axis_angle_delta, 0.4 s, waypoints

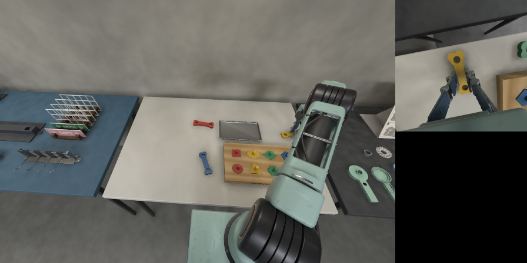R 587 -369 23, -1 -1 -100, -100 -9 1, 23. Base. Camera -5 140 751, 61 4 -79, 7 -100 0

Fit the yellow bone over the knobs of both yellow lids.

position: -0.2 0.3 1.6; rotation: -0.01 0.00 1.00 2.0; gripper: 1.8
